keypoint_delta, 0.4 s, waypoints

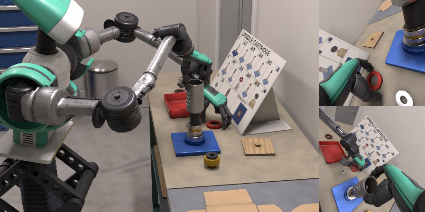R 102 645 1615, -1 100 0, 79 0 62, 51, tips 16 13 125, 24 79 125, 6 79 125, -10 43 56, -22 42 51. L 182 861 1760, 1 100 0, -84 0 55, 74, tips 15 -2 124, 23 -91 126, 6 -91 125, -10 -40 66, -21 -39 60. Camera 875, -1 41 91, 100 2 0

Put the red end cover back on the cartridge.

R499536499512501510489501492t502522496i499488498m500490498r500499500l501499501 L500500500496500503503501498t500500500i500500500m500498501r500500500l500500500
